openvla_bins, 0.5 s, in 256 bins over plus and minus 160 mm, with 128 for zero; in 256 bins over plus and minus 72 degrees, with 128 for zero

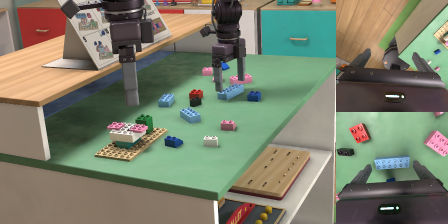R 184 -89 1653, 8 94 33, 62 -30 72, 110. L -62 -42 957, 8 94 33, -8 -33 94, 110. Base. Camera 519, -8 -94 -33

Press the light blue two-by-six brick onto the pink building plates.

129 146 135 128 128 128 255 128 128 128 128 128 128 255 128 128 128
